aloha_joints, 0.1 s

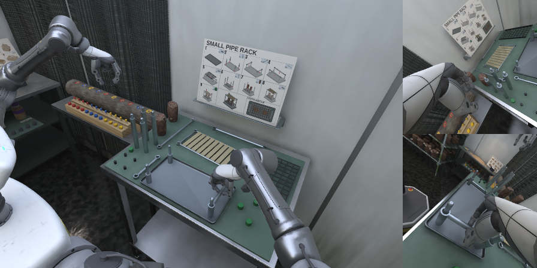R joints 58 75 -47 114 116 -68 -42, 558 -261 69, 0 0 -100, 1 100 0, 1, tips 18 38 122, 19 62 124, 7 49 68, -11 46 60. L joints 75 78 -31 107 96 -88 22, 612 324 335, 0 0 -100, -87 49 0, 35, tips 14 -25 134, 26 -76 135, 6 -76 135, -11 -44 71. Torso joints 664. Base. Camera 40 -458 745, 70 39 -60, 52 -85 4
[1.307, 1.358, -0.534, 1.875, 1.678, -1.543, 0.378, 0.33, 0.014, -0.025, 0.134, 0.026, -0.076, 0.135, 0.006, -0.076, 0.135, -0.011, -0.044, 0.071, 1.010, 1.317, -0.814, 1.983, 2.027, -1.195, -0.737, 0.01, 0.018, 0.038, 0.122, 0.019, 0.062, 0.124, 0.007, 0.049, 0.068, -0.011, 0.046, 0.060, 0.664, 0.000, 0.000, 0.000]

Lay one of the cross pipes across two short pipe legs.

[1.307, 1.357, -0.535, 1.874, 1.677, -1.543, 0.378, 0.33, 0.015, -0.025, 0.134, 0.026, -0.076, 0.135, 0.006, -0.076, 0.135, -0.011, -0.044, 0.071, 1.006, 1.314, -0.817, 1.983, 2.020, -1.191, -0.738, 0.00, 0.018, 0.049, 0.118, 0.021, 0.050, 0.117, 0.007, 0.048, 0.068, -0.011, 0.046, 0.061, 0.664, 0.000, 0.000, 0.000]
